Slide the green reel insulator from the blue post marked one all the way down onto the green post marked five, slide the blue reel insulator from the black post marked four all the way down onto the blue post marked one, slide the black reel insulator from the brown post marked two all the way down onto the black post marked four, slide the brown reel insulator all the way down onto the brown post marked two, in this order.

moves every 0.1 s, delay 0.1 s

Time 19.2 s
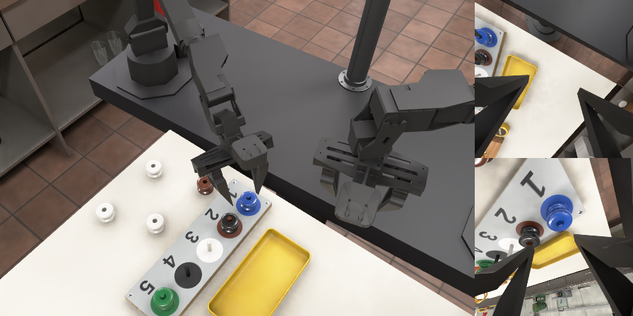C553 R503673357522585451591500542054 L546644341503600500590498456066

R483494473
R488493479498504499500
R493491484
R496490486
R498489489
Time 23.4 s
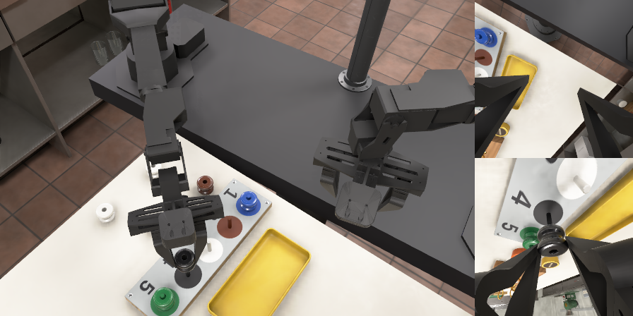C553 R479671325510586449598501520033 L546644341503600500590498456066

R499486493496501499500
hold
hold
R499485494
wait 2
R502482496492500499500
R504480497488499498500
R505482499
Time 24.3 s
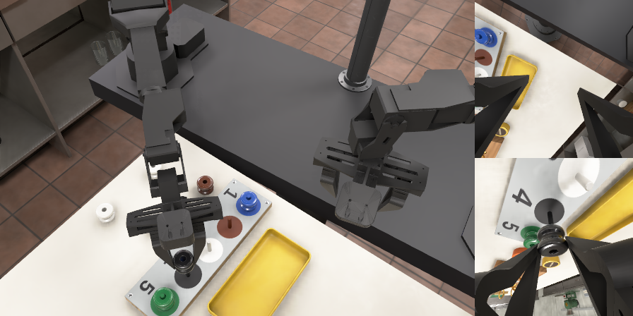C553 R478672325509585447598501519033 L546644341503600500590498456066

R506481499
R505490500494499499500
R504501501496499499500
R503505501497499500500
R502507499
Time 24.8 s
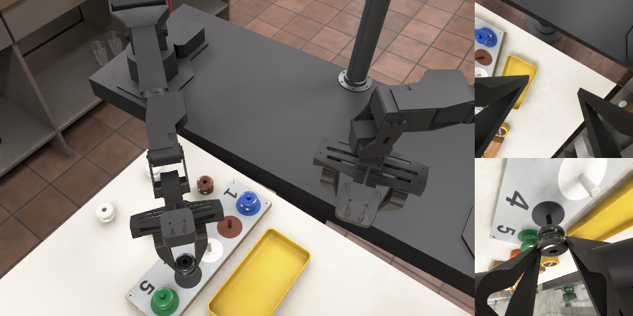C553 R479675325511582443598501520033 L546644341503600500590498456066

R503509499
R505511499
R505510499
R505507498
R505503498
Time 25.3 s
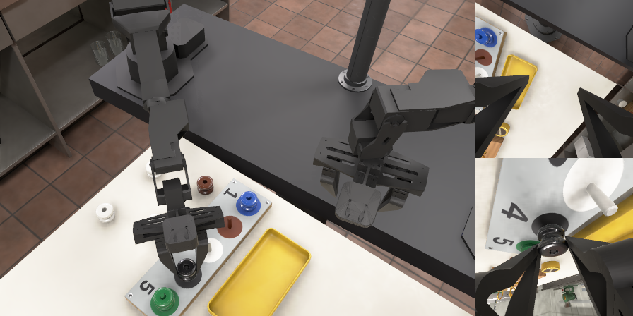C553 R479682325510581443598502520033 L546644341502600500590498456066

hold
R505497499
hold
R505496500499499499522
R504492498498499499500
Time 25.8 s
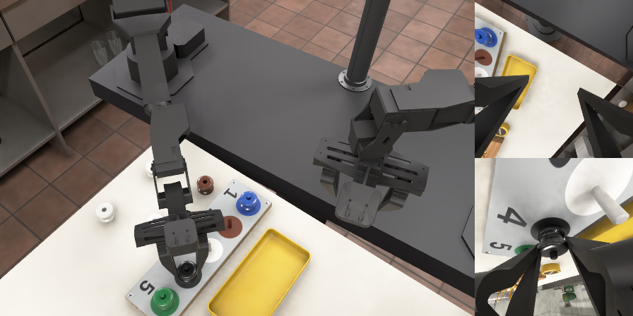C553 R479682325510581442598502520032 L546644341502600500590498456066

R502487496497499500500
R502477494495500500500
R501467492494500499500
R501459492
R501450493
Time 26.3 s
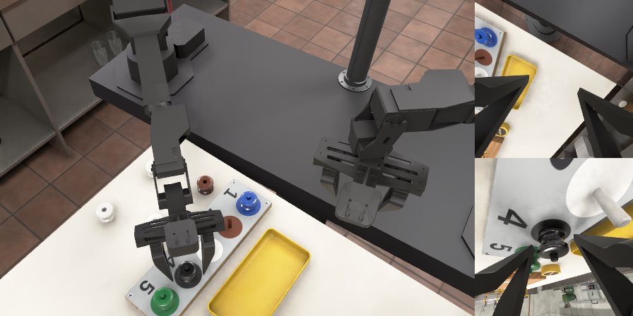C553 R479683325510582443598503521054 L546644341502600500590498456066

R501441495
R502438500493499499500
R504448517495498499500
R507462535496496499500
R512476553499494499500
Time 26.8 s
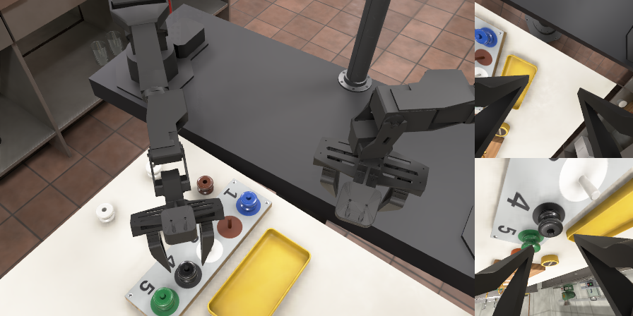C553 R479672327510581442598502521054 L546644341502600500590498456066

R517484563499493499500
R516485566499493499500
R513487568499493499500
R510491567499494499500
R508496564499494498500
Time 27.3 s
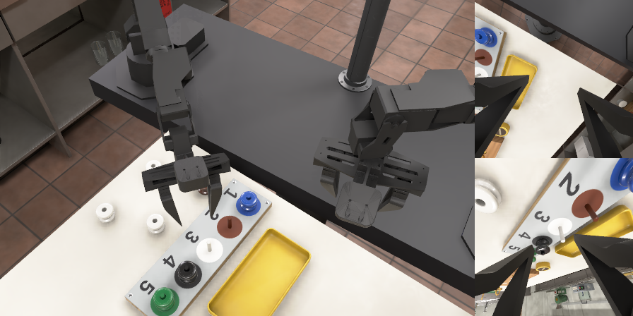C553 R483671352515583446596502529054 L546644341502600500590498456066

R508499554499495498500
R507501543499496498500
R506500531498496499500
R506498522
R506495515498498498500
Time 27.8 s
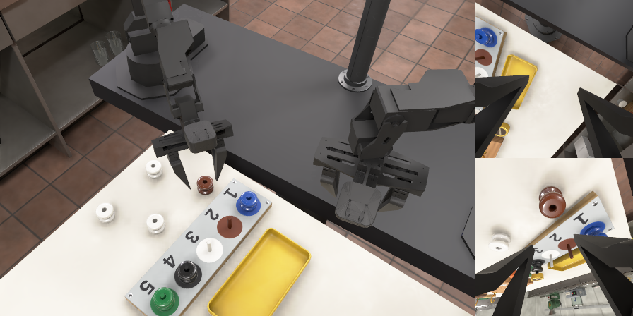C553 R485676372518585450594501535054 L546644341502600500590498456066

R505493510
R504492505
hold
hold
hold
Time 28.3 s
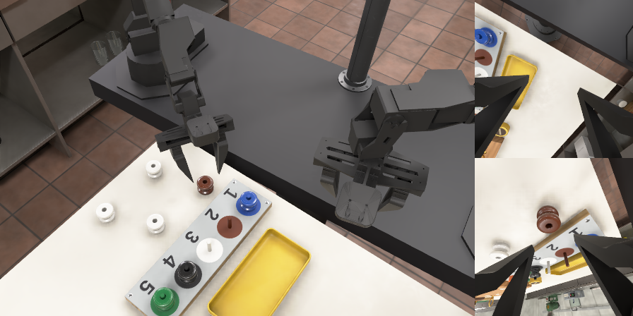C553 R486677375519585450594500535054 L546644341502600500590498456066

R502502499498500499500
R502514499499500500500
R501522500
R502524501500499500500
R502517501
R503511501
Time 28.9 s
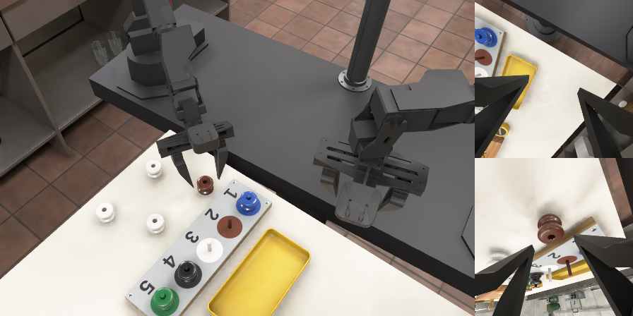C553 R485684375518585451594500535054 L546644341502600500590498456066

hold
hold
hold
R503497500499500499470
hold
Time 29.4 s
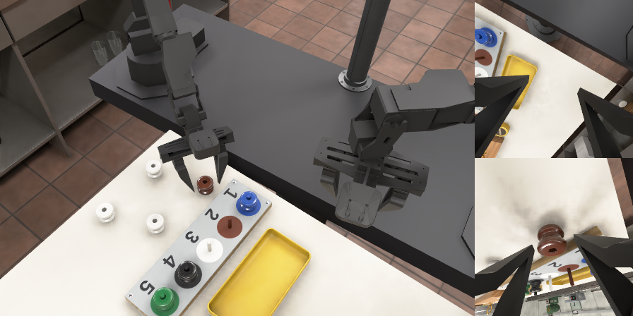C553 R485687376518585451594500535049 L546644341502600500590498456066

R503498500
hold
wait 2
R503477497497499499500
R504456493495499499500
R507435487
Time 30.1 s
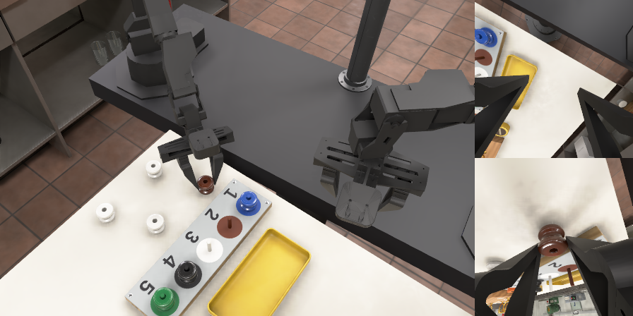C553 R485685376518586452594500535034 L546644341502600500590498456066

R512424477
R519439463496500499500
R526460449498499499500
R531481443
R530494445499498500500
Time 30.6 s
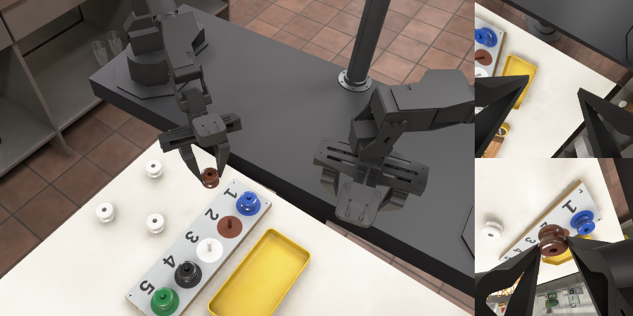C553 R491668363518585450593501536034 L546644341502600500590498456066

R526496455
R520494465
R514492475
R510490481
R508489487
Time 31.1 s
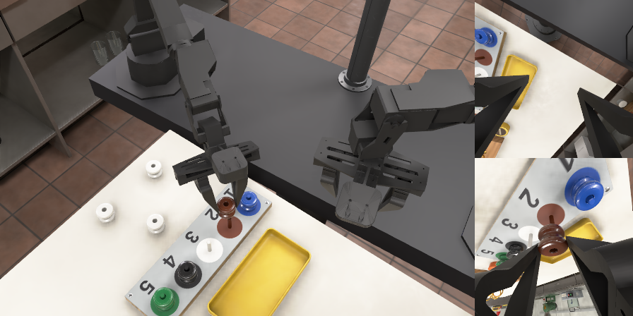C553 R497671351518586451593501536034 L546644341502600500590498456066

hold
hold
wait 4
R505494498498499499500
R506500501
R506504501
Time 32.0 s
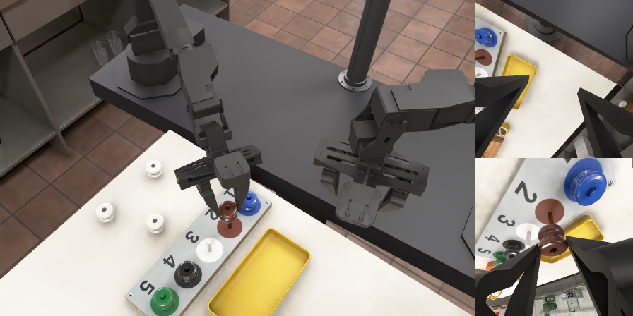C553 R498671350518586452593501536034 L546644341502600500590498456066

R506506502
R505505501
R504505501
R503508501
R504512501
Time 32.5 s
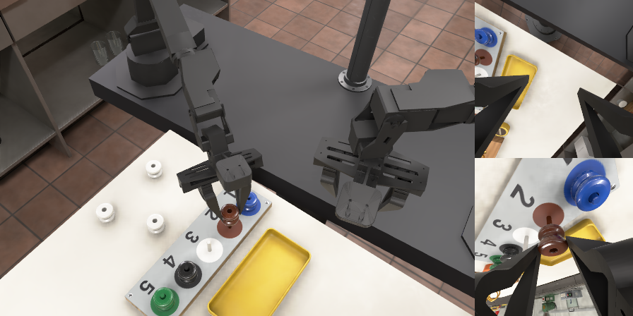C553 R498675350519585451593501537034 L546644341502600500590498456066

R504513501
R504514501
R504512501
R504510501
R504506501
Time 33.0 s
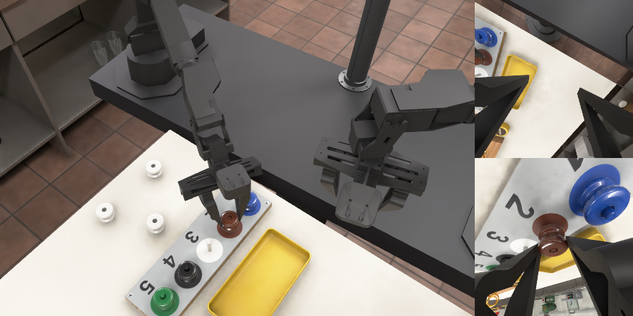C553 R498681350519585451593501537034 L546644341502600500590498456066

hold
hold
R503497500499499499520
R502492498498500499500
R502484495497500499500
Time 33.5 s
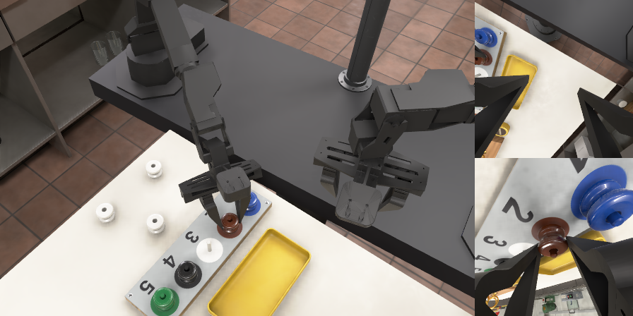C553 R498682350519585450593501537048 L546644341502600500590498456066

R503474493495500498500
R503466493
R504457492
R502448495494500498500
R500443500
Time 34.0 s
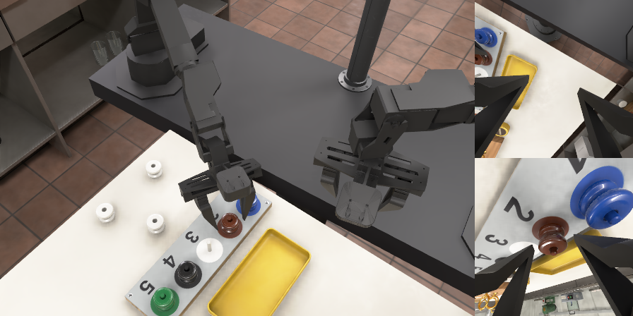C553 R498680350519585451593501537054 L546644341502600500590498456066

R495440512495499499500
R490438524497499499500
R487439531
R486445533498500499500
R488453526
